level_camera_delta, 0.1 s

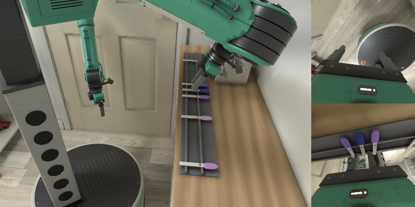R 156 527 790, -46 88 6, -11 1 -99, 27. L -308 886 1077, 0 100 0, 47 0 -88, 110. Camera 1412, 1 62 78, 100 -1 0

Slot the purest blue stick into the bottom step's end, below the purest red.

R500506500 L500500500500500500500
